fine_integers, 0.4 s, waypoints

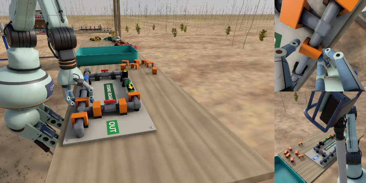R 248 -388 871, -1 0 -100, -100 0 1, 40, tips 0 -68 146, 7 4 147, -7 4 146. Base. Camera 373 -1011 1197, 20 88 -43, 98 -22 -1
24813,-38786,87057,22176,-22218,-99,4025,0,-6774,14623,724,434,14659,-699,427,14644,0,0,0

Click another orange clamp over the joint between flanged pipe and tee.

24949,-38801,86973,22151,-22195,-143,5287,0,-8030,14520,1078,325,14657,-1136,326,14741,18,-16,2
